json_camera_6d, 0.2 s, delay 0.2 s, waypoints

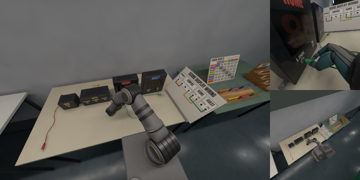R -111 87 863, -18 -21 96, 97 -17 14, 1, tips 14 29 104, 14 47 105, 5 38 53. Base. Head -14 49. Camera 758, 0 -66 -76
{"arm": {"position": [-0.111, 0.087, 0.863], "rotation": [-0.137, -0.961, -0.239, 0.974, -0.175, 0.145], "gripper": 0.001, "thumb": [0.014, 0.029, 0.104], "index": [0.014, 0.047, 0.105], "middle": [0.005, 0.038, 0.053]}, "base": [0.000, 0.000, 0.000], "head": [-0.244, 0.857]}

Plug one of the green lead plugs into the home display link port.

{"arm": {"position": [-0.114, 0.081, 0.867], "rotation": [-0.137, -0.961, -0.239, 0.974, -0.175, 0.145], "gripper": 0.001, "thumb": [0.018, 0.060, 0.088], "index": [0.020, 0.016, 0.087], "middle": [0.005, 0.038, 0.053]}, "base": [0.000, 0.000, 0.000], "head": [-0.226, 0.853]}
